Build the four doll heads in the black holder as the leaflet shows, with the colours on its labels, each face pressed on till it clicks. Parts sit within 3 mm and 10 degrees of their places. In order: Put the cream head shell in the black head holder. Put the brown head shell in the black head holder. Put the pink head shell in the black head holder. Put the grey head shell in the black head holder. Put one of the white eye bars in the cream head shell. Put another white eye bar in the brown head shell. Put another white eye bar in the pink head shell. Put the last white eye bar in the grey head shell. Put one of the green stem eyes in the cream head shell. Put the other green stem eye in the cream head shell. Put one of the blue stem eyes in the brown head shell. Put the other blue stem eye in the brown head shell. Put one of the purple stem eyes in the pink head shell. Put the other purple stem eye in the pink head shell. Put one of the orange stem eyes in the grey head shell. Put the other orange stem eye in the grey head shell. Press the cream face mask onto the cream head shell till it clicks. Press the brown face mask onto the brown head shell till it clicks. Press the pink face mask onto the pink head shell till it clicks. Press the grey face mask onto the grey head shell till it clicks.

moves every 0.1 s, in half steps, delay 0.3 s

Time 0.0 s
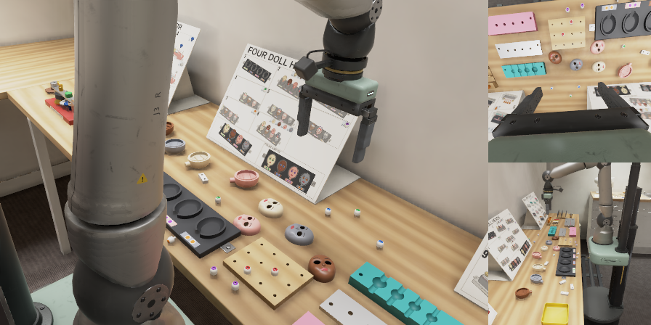C531 R541579407500600500432500573110e478495347

hold
B500504500
B500513500
B500525500
B500538500
B500548501
B500555501
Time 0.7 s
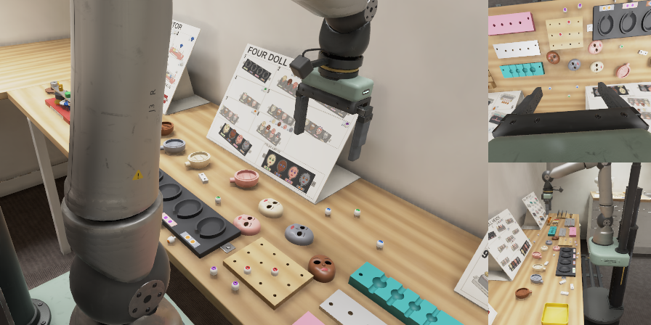C531 R539579410500600500432500573110e476495348

B500560501
B500562500
B500561500
B500557501
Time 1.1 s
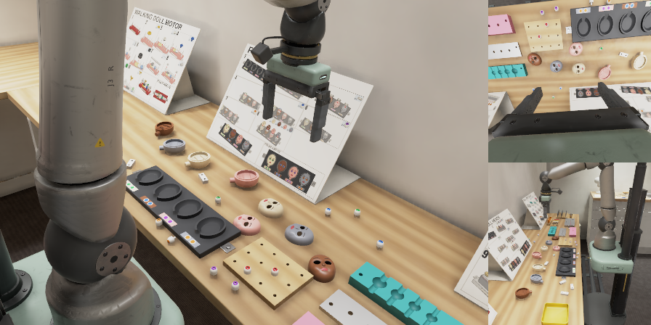C531 R523579426500600500431500573110e463495363

B501551501
B501543500
B500533500
B500521500
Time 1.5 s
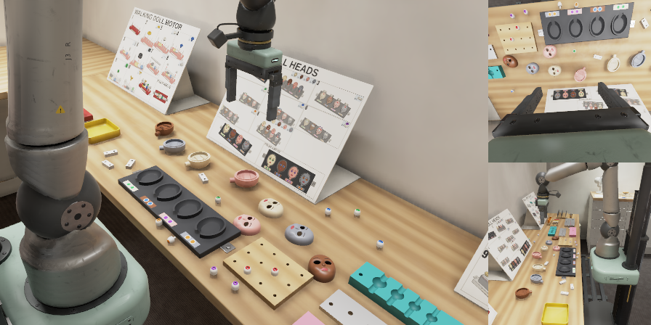C531 R505579446500600500431500573110e444495383

B500508500
hold
hold
hold
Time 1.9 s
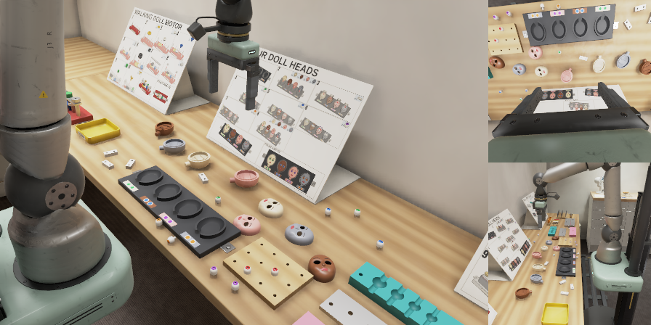C531 R496579455500600500431500573110e434495394

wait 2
R500502500
R500512500e500512500
R500528500e500530500
R500542500e500540500
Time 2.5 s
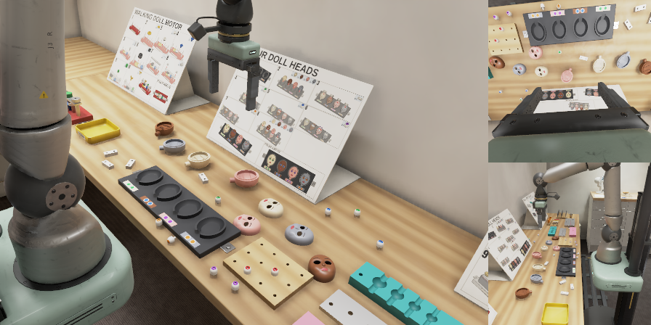C531 R496579455500600500431500573110e434495394

R500550500e502542501
R500550500e502542501
R500544500e500542500
R500540500e500540500
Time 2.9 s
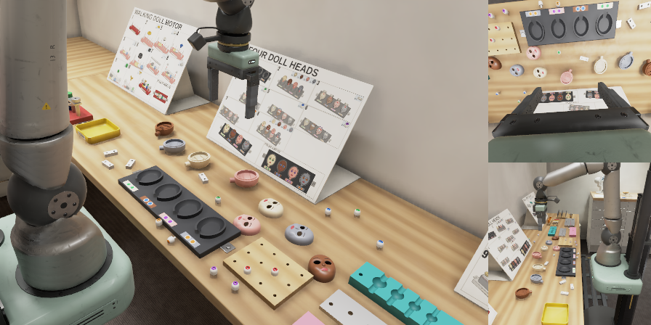C531 R496585455500600500431500573110e434501395

R500538500e500538500
R500538500e500538500
R500538500e500540500
R500538500e500540500
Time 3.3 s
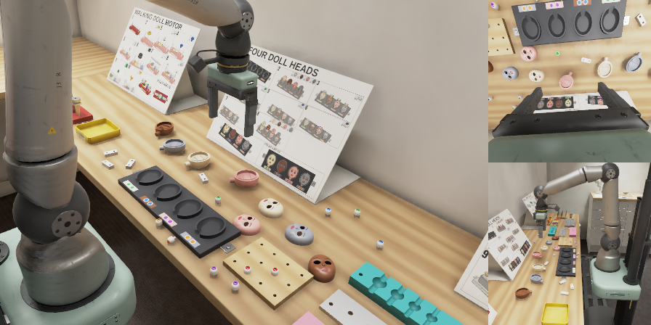C531 R496595455500600500431500573110e434510395

R500532500e498540499
R500518500e497532498
hold
R500500500
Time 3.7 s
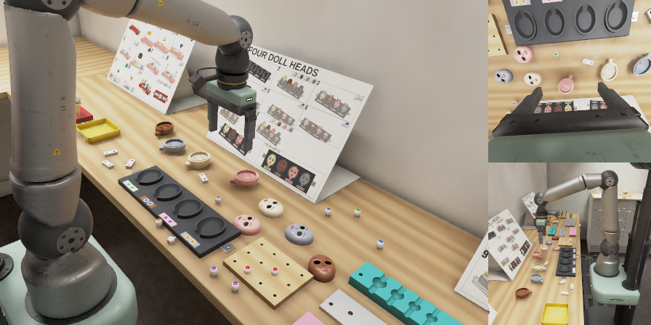C531 R496604455500600500431500573110e434519395

hold
hold
hold
R494488506500500500460
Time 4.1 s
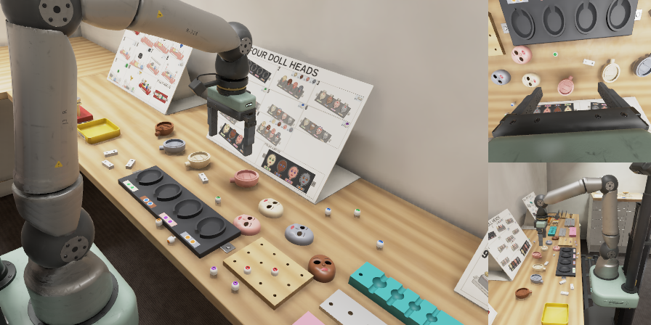C531 R496606455500600500431500573110e433523394

R488474516500502500460
R470476538500504500465
R448486562500506500500
R435500580500510500500
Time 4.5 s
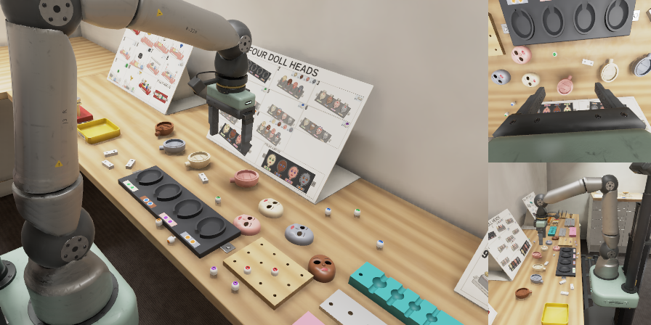C531 R495604456500600500431500573083e433523394

R434514582500512500500
R445538567500510500500
R460556546500508500500
R480560525
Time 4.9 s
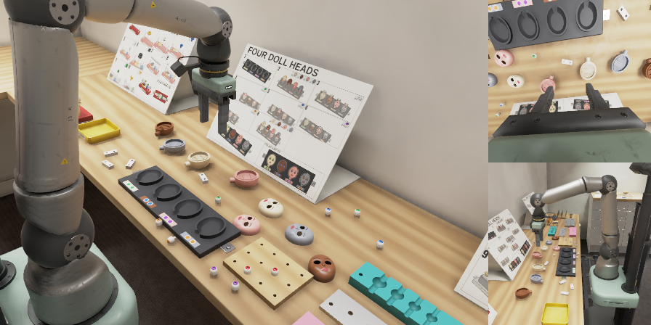C531 R484602470500600500436500577063e433523397

R492554509502502501500
R499540502
R500526500
R501512498
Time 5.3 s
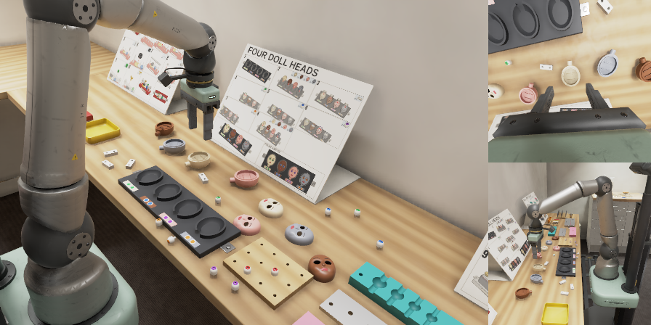C531 R476614479500600499440501580063e435524404

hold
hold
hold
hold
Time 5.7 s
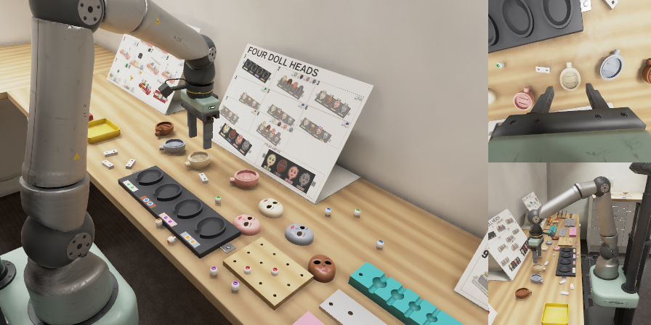C531 R476619479500600500440500580063e436525406

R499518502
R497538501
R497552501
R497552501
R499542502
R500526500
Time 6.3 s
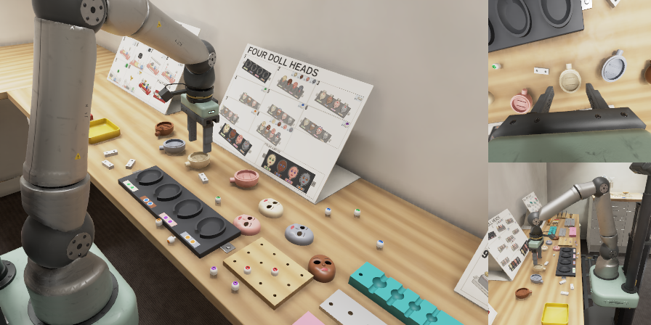C531 R476623479500600500441500580063e437525407

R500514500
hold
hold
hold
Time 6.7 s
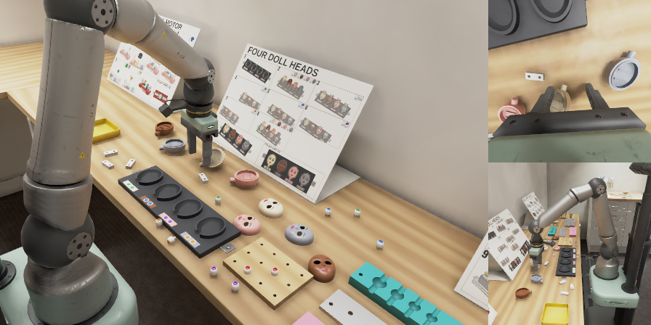C531 R476632480500600500441500580063e439527411

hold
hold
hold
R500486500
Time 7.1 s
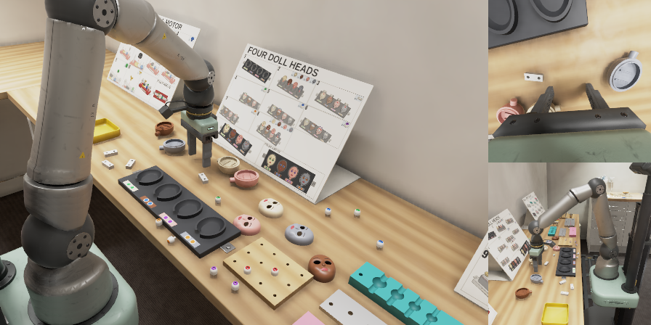C531 R476632480500600500441500580063e439527411

R500470500
R500462500
R500462500
R500470500
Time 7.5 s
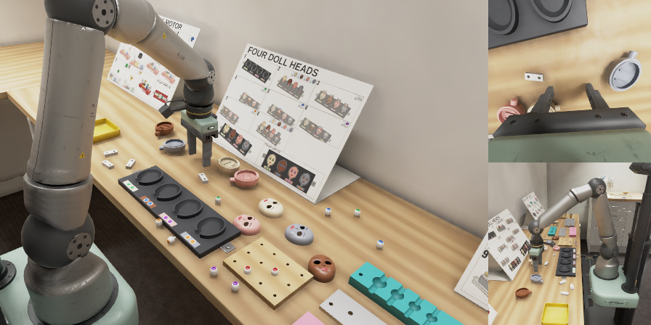C531 R476631480500600500440500580063e439526411

R500482500
hold
R500498500
hold
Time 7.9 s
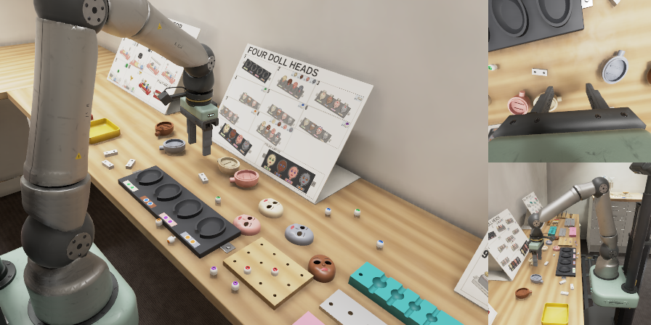C531 R476623480500600500440500580063e437525407

hold
hold
R502484501
R507468504
R525462517
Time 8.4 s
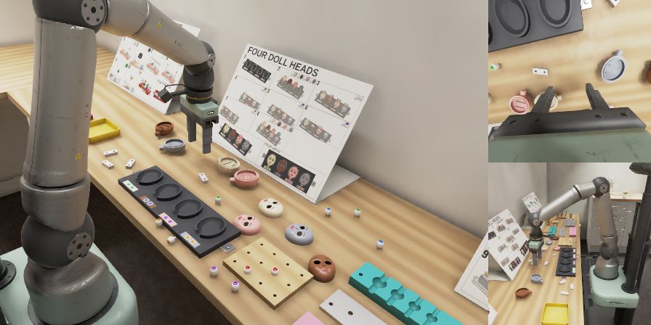C531 R476622480500600500440500580063e437525407

R542464530
R545472534
R538480530500498500500
R527490521
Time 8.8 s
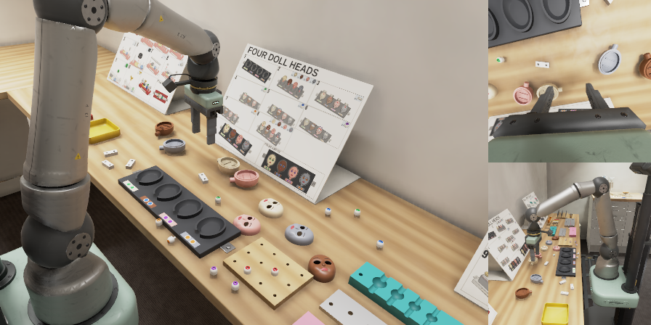C531 R480615482500600500441500580063e437525407

R518494513
R507496507
hold
hold
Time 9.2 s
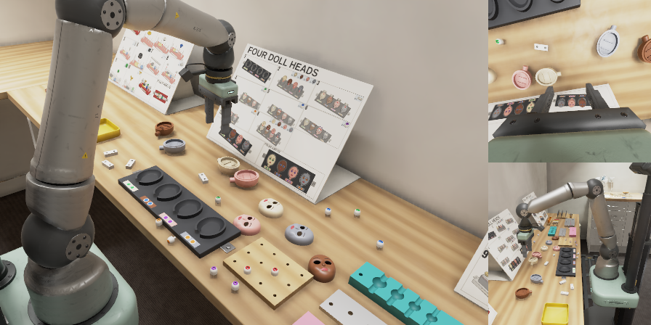C531 R487612488500600500440500580063e442528413

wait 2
R503486495500508500500
R507472488500520500500
R516474474500544500500
R522486460500568500500
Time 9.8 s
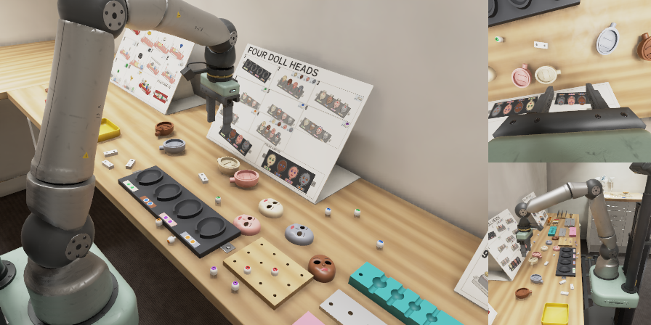C531 R488611488500600500441500580063e443528414

R523500455500580500500
R522508460500580500500
R520522468500580500500
R513532475500580500500
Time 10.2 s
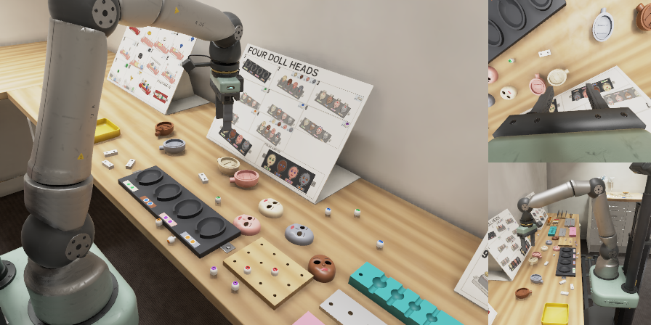C531 R492607482500600500477500597063e441527410

R508542484500580500500
R506550490500576500500
R503552495500560500500
R501548498500542500500
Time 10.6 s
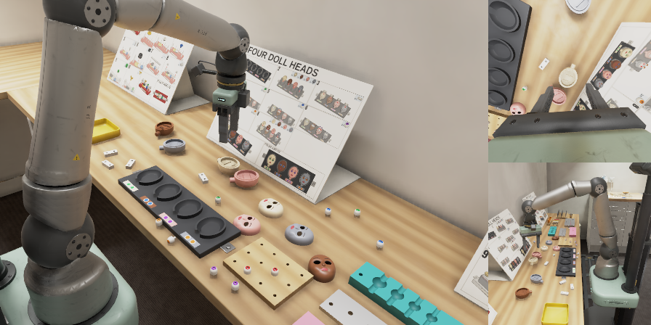C531 R495612475500600500538500592063e440526408

R500536500500522500500
R500524500
R500512500
hold
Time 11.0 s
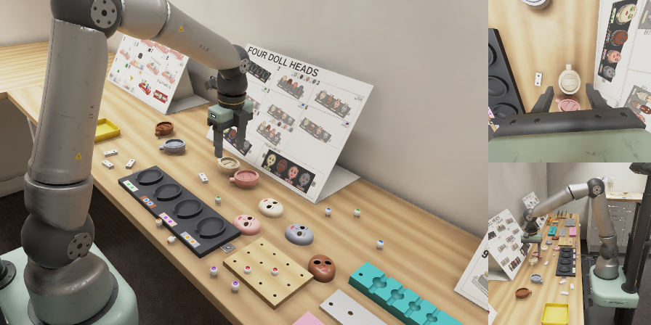C531 R496623474500600500572500569063e442527411

hold
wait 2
R500516500
R500532500
R500534500
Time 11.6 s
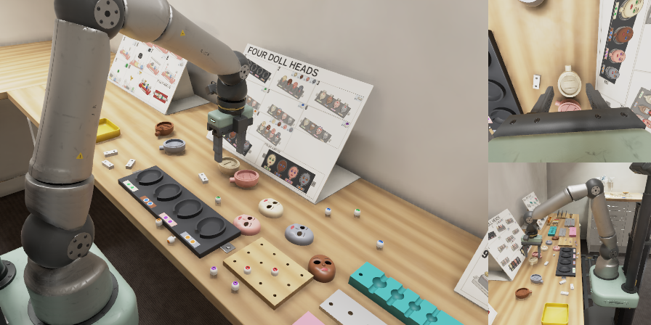C531 R496625474500600500573500569063e442527412

R500524500
R500512500
hold
hold
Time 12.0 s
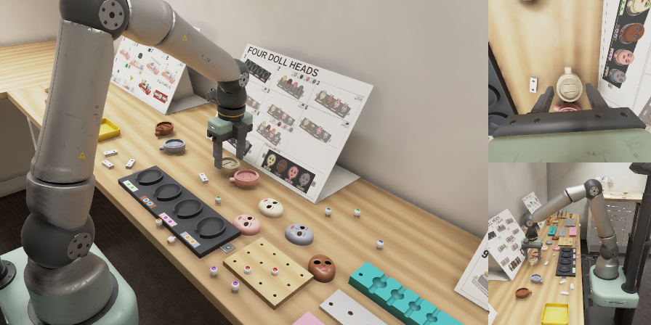C531 R496631474500600500573500569063e443528414

R500500500500500500460
R500500500500500500460
R500500500500500500460
R498500499500500500490
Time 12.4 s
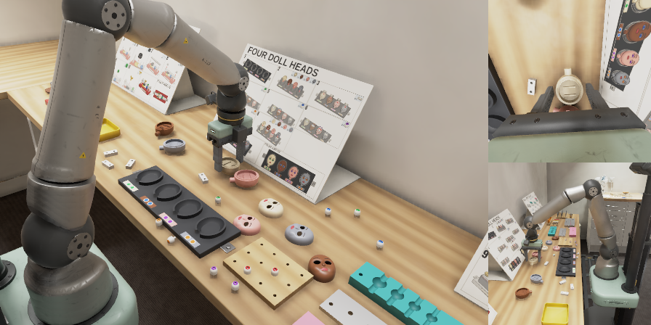C531 R496632474500600500573500569063e444529415

R500498500500500500490
R500482500500500500490
R497464498500496500500
R476448490500478500500
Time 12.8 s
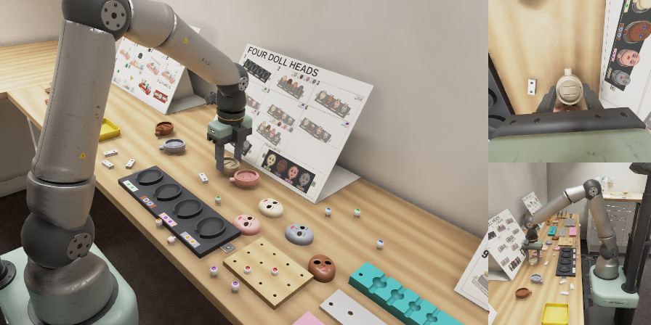C531 R496632474500600500573500569050e444529415

R454442484498456499500
R434456474498434499500
R423480469499422502500
R423492469499418502500
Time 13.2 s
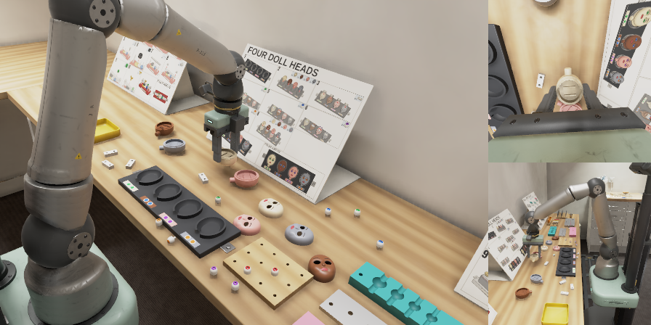C531 R492623472500600500564500577050e441527411

R424496470500416500500
R424500470500416500500
R423500469499418502500
R422502471499422502500
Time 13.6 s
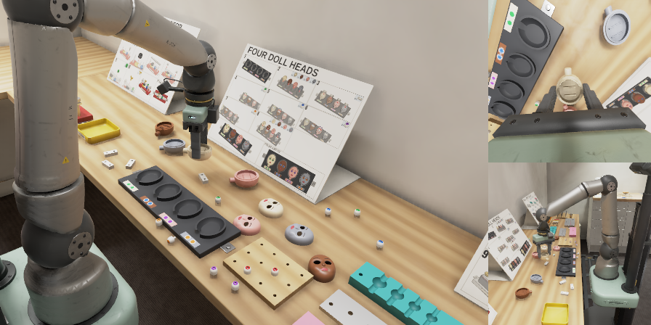C531 R476619466501600500509500600050e432523398

R422506471499428502500
R432512473500448500500
R447516479500468500500
R470518488499486502500
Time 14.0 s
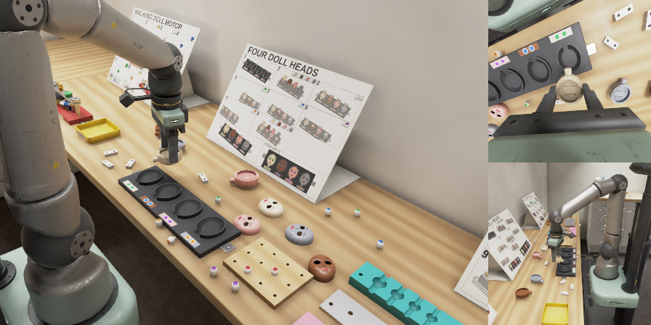C531 R458619459500600500449500586050e425522386

R489518495
R497512498500500500500
hold
hold
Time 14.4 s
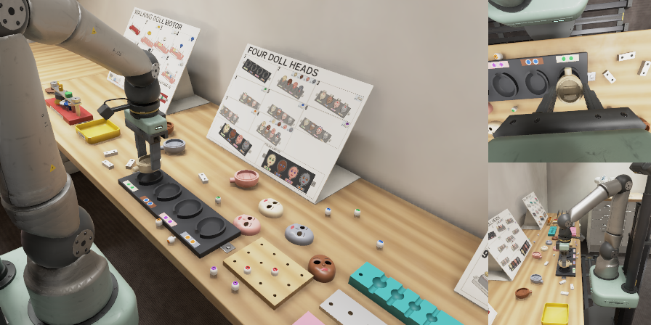C531 R448623456500600500432500573050e422522380

hold
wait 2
R500510500
R501520498
R501520498
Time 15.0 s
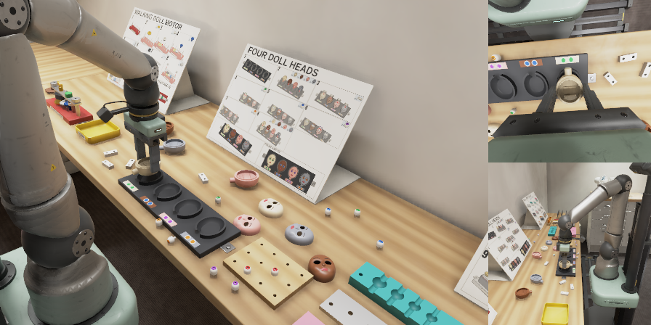C531 R448624455500600500432500573050e422522380

R500514500
R500512500
R500508500
R500504500
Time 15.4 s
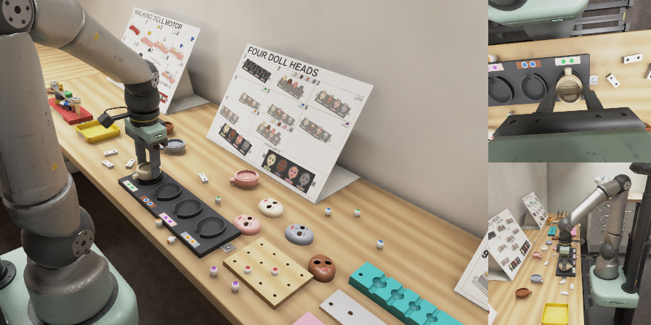C531 R448627455500600500432500573050e422522382

hold
hold
R500502500500500500513
hold
hold
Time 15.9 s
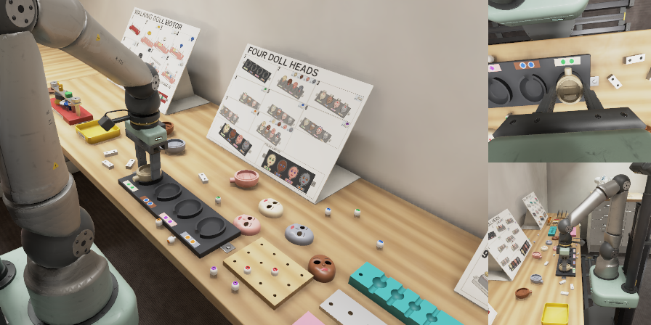C531 R448629455500600500432500573050e423522383

hold
R500488500
R500470500
R500456519500496500500
R498448553500492500500
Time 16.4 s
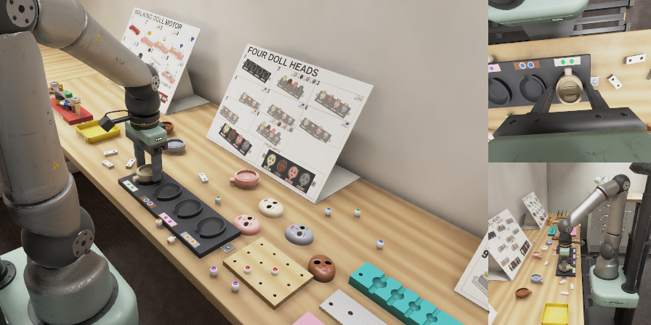C531 R448629455500600500432500573063e423522383

R495456586500486500500
R493476608500482500500
R493492622500478500500
R494498625500476500500
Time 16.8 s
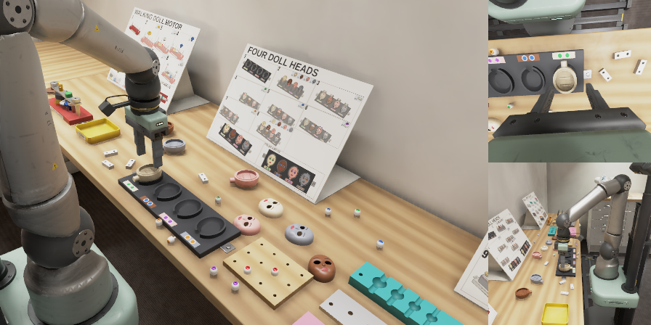C531 R448620461500600500430500571063e423522383

R492500624500476500500
R494502625502476501500
R494506621502478501500
R493510611501482498500
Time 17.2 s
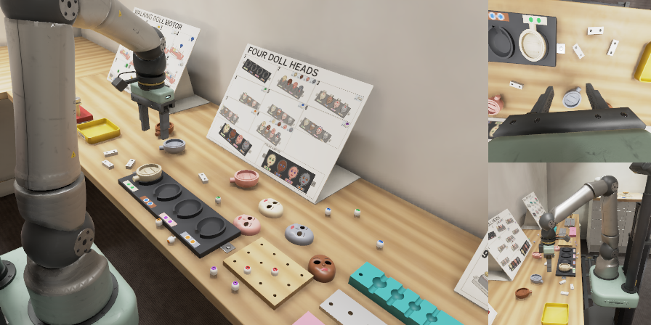C531 R447616487500600499419500558063e430524404

R496520591501486498500
R497532566502490501500
R497536540502494501500
R497530517
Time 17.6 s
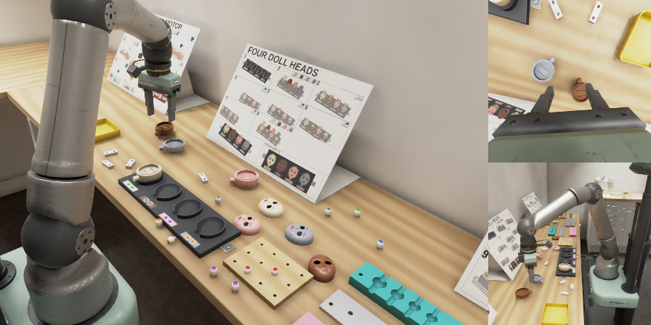C531 R445617513500600499410501545063e435532427

R501520503
hold
hold
hold
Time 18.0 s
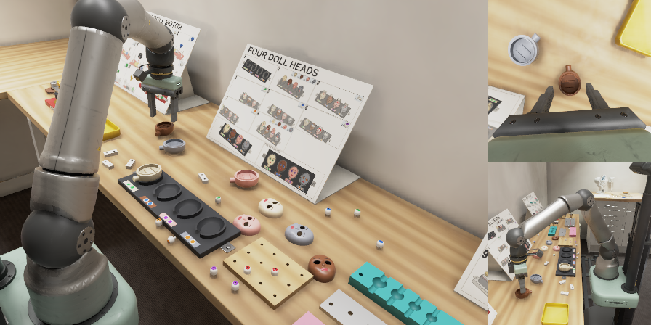C531 R445624523500600499408500540063e437538437

hold
hold
R499518502
R500534504
R501534503
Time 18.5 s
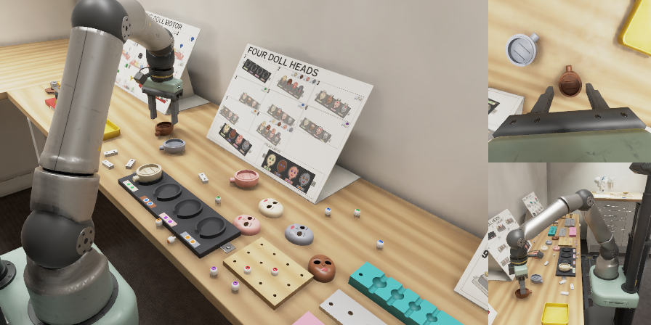C531 R445626523500600500408500540063e437538437

R500524500
hold
R500504500
hold
